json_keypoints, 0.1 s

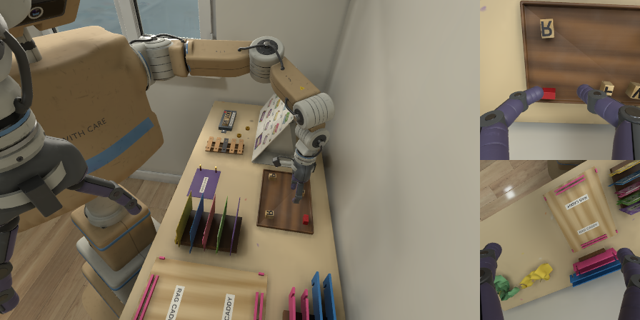R 389 -130 457, 0 0 -100, 0 100 0, 126, tips 0 -74 146, 0 74 147. L 459 393 120, -1 -1 -100, -55 83 0, 37, tips 0 27 146, 0 -26 147. Base. Camera 620 -137 737, -43 59 -68, 79 61 4
{"right": {"points": [388.9, -130.1, 577.2, 388.8, -203.5, 457.4, 388.8, -57.4, 457.0], "thumb": [0.0, -74.4, 146.1], "index": [0.0, 73.6, 146.7]}, "left": {"points": [459.2, 394.1, 240.1, 442.8, 416.9, 120.0, 474.3, 369.4, 120.2], "thumb": [0.0, 27.2, 146.0], "index": [0.0, -26.4, 146.7]}, "base": [0.0, 0.0, 0.000]}

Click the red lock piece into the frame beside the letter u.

{"right": {"points": [388.7, -130.3, 577.1, 388.6, -203.5, 457.2, 388.6, -57.4, 457.0]}, "left": {"points": [499.0, 397.9, 242.2, 484.6, 422.5, 122.2, 513.3, 372.6, 122.3], "index": [0.0, -27.0, 146.6]}, "base": [0.1, -0.1, 0.000]}
